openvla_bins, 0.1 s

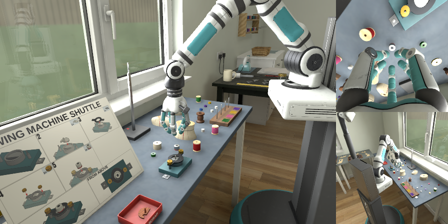R 32 74 990, 4 93 35, -86 -15 49, 31, tips 0 -23 147, 22 -7 147, 14 19 147, -14 19 147, -22 -7 147. Base. Camera 506, -3 -94 -35

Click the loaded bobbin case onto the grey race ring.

129 132 129 128 128 128 49 128 128 128 128 128 128 128 128 128 128 128 128 128 128 128 128 128 128
